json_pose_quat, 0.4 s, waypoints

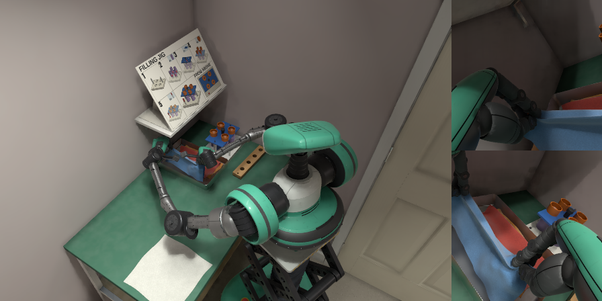R 525 93 134, 27 7 -96, 75 -64 17, 0, tips 14 45 121, 27 50 126, 6 60 123, -10 43 56, -22 42 51. L 698 157 130, 35 -40 -85, -64 55 -53, 0, tips 15 -42 123, 26 -48 125, 5 -55 122, -10 -43 56, -22 -42 51. Base. Camera -399 658 1273, 56 -44 -70, -61 -80 1
{"right": {"position": [0.525, 0.093, 0.134], "rotation": [0.028, 0.895, 0.423, 0.139], "gripper": 0.000, "thumb": [0.014, 0.045, 0.121], "index": [0.027, 0.050, 0.126], "middle": [0.006, 0.060, 0.123], "ring": [-0.010, 0.043, 0.056], "little": [-0.022, 0.042, 0.051]}, "left": {"position": [0.698, 0.157, 0.130], "rotation": [0.079, -0.391, 0.878, -0.266], "gripper": 0.000, "thumb": [0.015, -0.042, 0.123], "index": [0.026, -0.048, 0.125], "middle": [0.005, -0.055, 0.122], "ring": [-0.010, -0.043, 0.056], "little": [-0.022, -0.042, 0.051]}, "base": [0.000, 0.000, 0.000]}

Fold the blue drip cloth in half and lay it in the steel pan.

{"right": {"position": [0.523, 0.095, 0.135], "rotation": [0.027, 0.894, 0.426, 0.137], "thumb": [0.018, 0.062, 0.112], "index": [0.018, 0.033, 0.117], "middle": [0.006, 0.056, 0.121], "little": [-0.021, 0.042, 0.051]}, "left": {"position": [0.699, 0.160, 0.132], "rotation": [0.080, -0.391, 0.877, -0.266], "thumb": [0.018, -0.067, 0.111], "index": [0.018, -0.034, 0.118], "middle": [0.005, -0.049, 0.119], "ring": [-0.011, -0.043, 0.055], "little": [-0.021, -0.041, 0.051]}}
